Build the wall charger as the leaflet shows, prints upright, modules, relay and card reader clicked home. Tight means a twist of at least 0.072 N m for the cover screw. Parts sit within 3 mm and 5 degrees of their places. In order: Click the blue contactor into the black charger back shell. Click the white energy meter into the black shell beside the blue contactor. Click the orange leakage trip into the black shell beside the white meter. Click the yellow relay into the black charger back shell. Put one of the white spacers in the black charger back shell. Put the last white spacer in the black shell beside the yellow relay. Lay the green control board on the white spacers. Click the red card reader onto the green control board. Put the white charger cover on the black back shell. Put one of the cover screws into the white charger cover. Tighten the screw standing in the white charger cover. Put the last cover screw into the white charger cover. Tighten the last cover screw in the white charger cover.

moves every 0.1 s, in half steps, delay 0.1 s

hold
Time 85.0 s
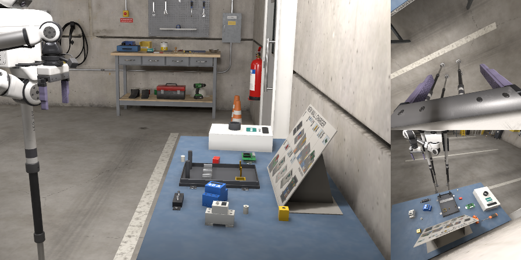C514 R387571611499600500474500404110e301534602

Re502510493
Re510526483
hold
hold
Re502506496
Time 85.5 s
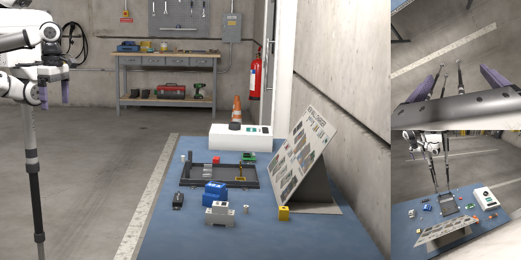C514 R387571611499600500474500404110e302538600

hold
hold
hold
B504500500
B512501500
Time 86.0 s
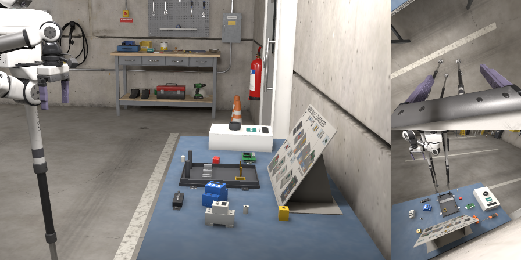C514 R387571611500600500474500404110e302539600

B524503500
B535504500
B544505500
B552505500
B559506500
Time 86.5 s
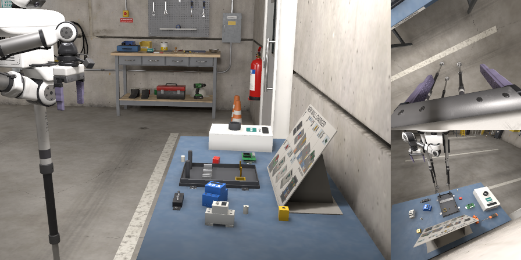C514 R405571609500600500474500404110e321539597

B565507500
B569508500
B570508500
B570507500
B569507499
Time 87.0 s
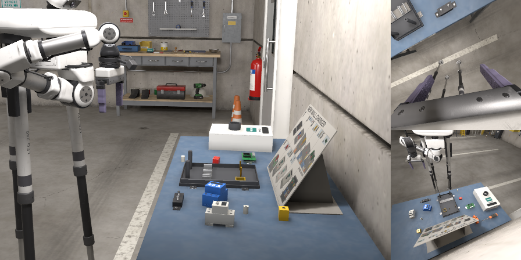C514 R437571604499600500474500404110e348539592

B566507499
B561507500
B554506500
B546505500
B537504500
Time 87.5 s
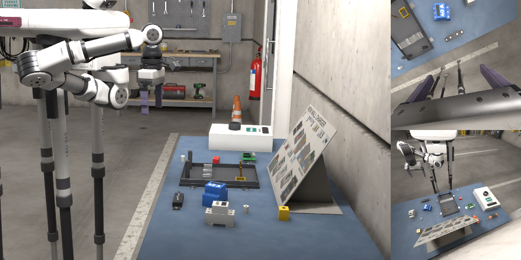C514 R469571598499600500474500404110e381538587

B527502500
B516501500
hold
hold
hold
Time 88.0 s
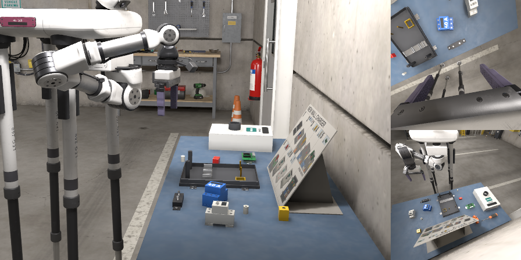C514 R478571597499600500474500404110e393538585

hold
hold
hold
hold
R510512500
R522526499500502500492
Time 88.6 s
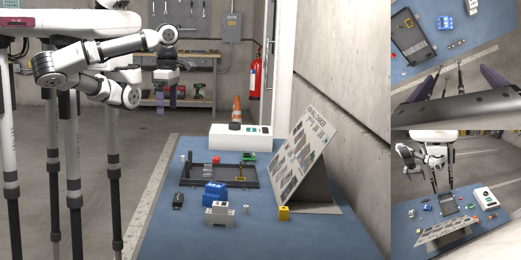C514 R479572597499600500474500404110e394539585

R538546497500504500500
R549562496500506500485
R562576497500508500500e550510473
R566580496500508500484e559512472
R568582495499508498500e562518472
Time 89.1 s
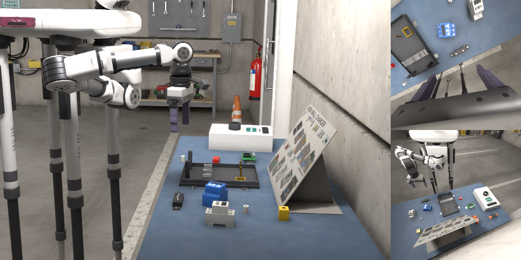C514 R490586596499600500469500405089e402541580

R568582495500508497493e562524472
R568582495500508497500
R568580495499508498494
R566582496499508498500
R565580494500508500495
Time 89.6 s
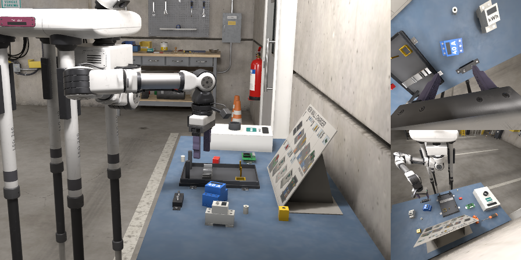C514 R507607595499600500462500407075e419547573

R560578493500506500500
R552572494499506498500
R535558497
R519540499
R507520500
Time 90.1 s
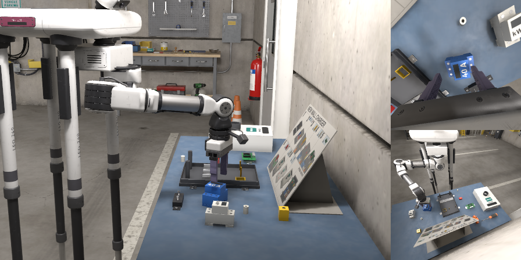C514 R520626593500600500458500409070e434556570

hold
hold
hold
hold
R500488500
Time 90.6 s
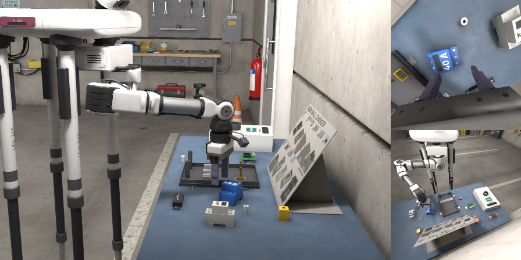C514 R520627593500600500458500409070e435557570

R503474500
R515460504
R532458509
R544484512
R548516512
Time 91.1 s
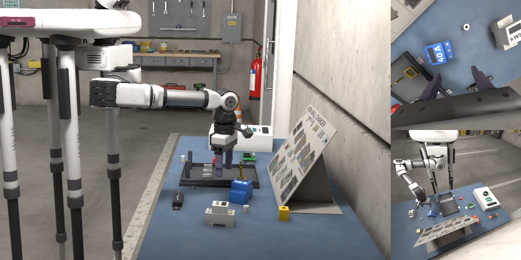C514 R526619595500600500458500409070e440553570

R534534510
R514532505
R501518502
hold
hold
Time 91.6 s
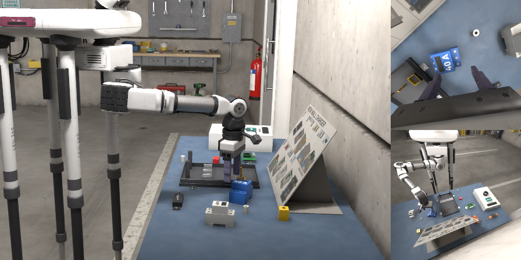C514 R530625596500600500458500409070e445556570

R500490500
R502478499
R512468503
R524468509
R535492514
R539522513500498500500
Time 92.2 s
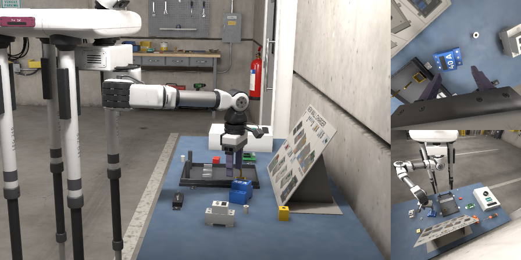C514 R534619597500600500458500409070e449554571

R530534510
R516528505
R504516502
hold
hold
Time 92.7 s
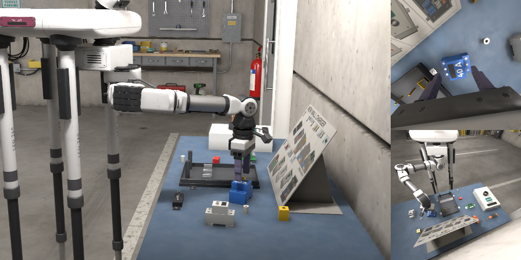C514 R539625599500600500459500409070e454557572

hold
R500510500500500500497
R498524501500500500493
R497536500
R499538498500500500488
R500534500
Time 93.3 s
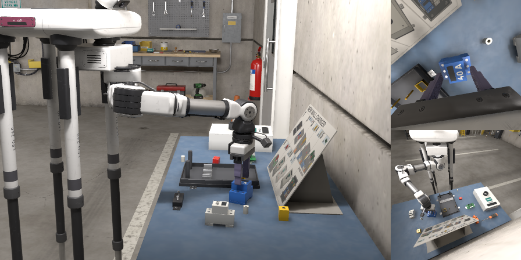C514 R538630599500600500459500409063e454559572

R500524500
R500512500
R500504500
hold
R500500500500500500474
hold
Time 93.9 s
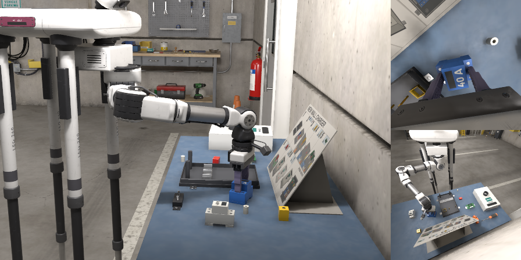C514 R538635599500600500459500409058e454562571

hold
hold
hold
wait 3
R500486500
R500470503500502500500
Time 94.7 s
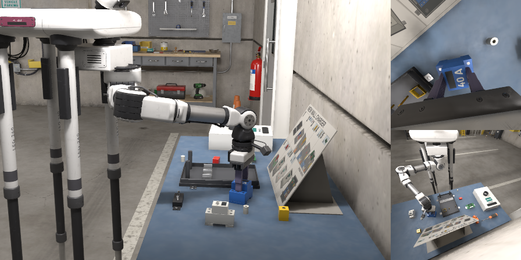C514 R538635599500600500459500409044e454561571

R495448514500508500500
R488438531500516500500
R478454561500532500500
R470480584500544500500
R465496598501550502500
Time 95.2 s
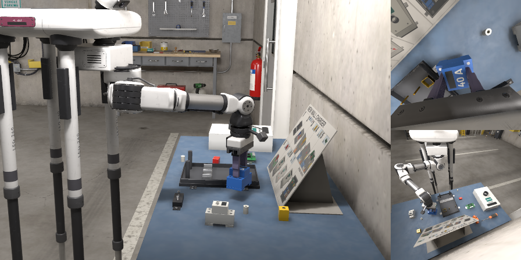C514 R535624608500600499444500417044e454554572

R465498598501552502500
R463498599500552500500
R465500598500552500500
R465500598500552500500
R465498598503554500500
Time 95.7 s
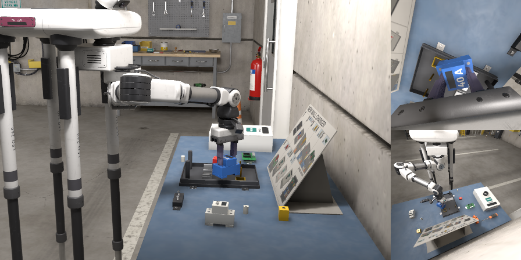C514 R526624633500600499413499450044e461549575

R464498596502552499500
R464500593500552500500
R466504589500548500500
R472508580501542502500
R481514556501530502500
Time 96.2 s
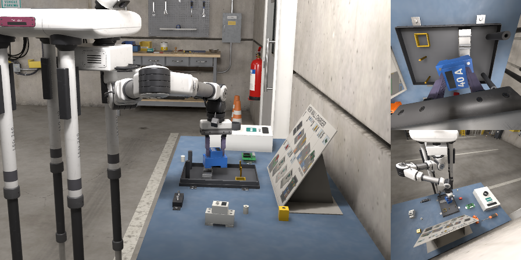C514 R518624657500600499400500493044e476545582

R488518531501518502500
R494514512500508500500
R498504504
hold
hold
